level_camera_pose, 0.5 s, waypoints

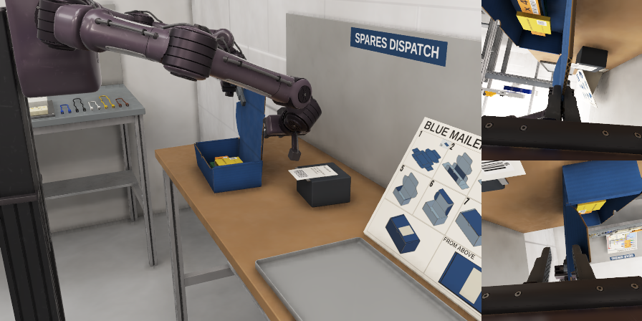R 76 427 1393, -29 47 83, -95 -8 -29, 31. L 1 391 1630, 20 47 -86, 96 9 27, 3. Base. Camera 1447, -1 34 94, 100 3 0
R519607598471547583405492471031 L500598657520547414596509527003 B500500500

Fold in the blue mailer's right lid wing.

R511606610471546584405492471025 L501598657521547414595509528000
